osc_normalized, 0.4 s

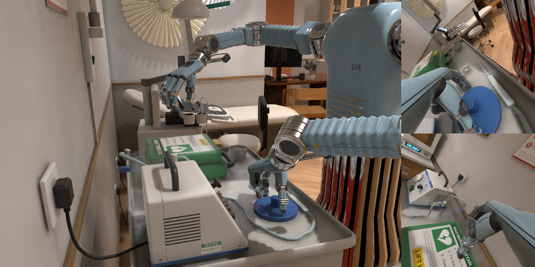R 529 -219 1100, 0 1 -100, 77 64 1, 60, tips 16 51 128, 25 127 127, 6 128 127, -11 128 123, -27 130 106. L 364 98 894, 0 17 -99, 0 99 17, 103, tips 16 -30 126, 26 -149 128, 7 -151 127, -10 -63 68, -21 -61 61. Camera 708 784 1297, -22 -93 -28, -97 23 -3

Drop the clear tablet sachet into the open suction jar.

[0.000, 0.000, 0.000, 0.000, 0.000, 0.000, -0.11, 0.000, 0.000, 0.000, 0.000, 0.000, 0.000, 0.000, 0.000, 0.000, 0.000, 0.000, 0.000, 0.000, 0.000, 0.000, -0.005, -0.018, 0.164, -0.004, -0.006, 0.022, -0.86, -0.001, -0.017, 0.013, 0.000, 0.038, -0.003, 0.001, 0.048, 0.000, 0.001, -0.001, 0.013, 0.001, 0.001, 0.008]
